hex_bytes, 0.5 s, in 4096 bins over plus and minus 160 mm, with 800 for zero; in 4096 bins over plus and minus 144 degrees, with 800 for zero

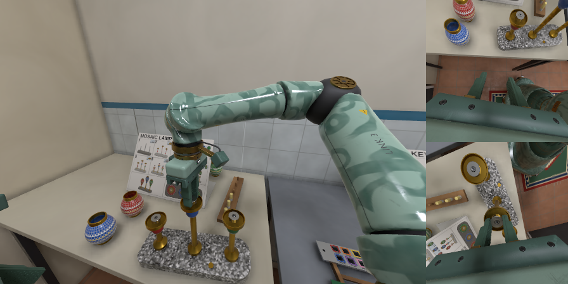R -56 258 294, 0 100 0, -35 0 -94, 24. L -289 301 139, 23 86 45, 89 0 -45, 45. Base. Head -36 20. Camera 481, 0 34 94, 100 0 0

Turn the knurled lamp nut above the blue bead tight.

800800800800800801AE6800800800800800800976800800800800800
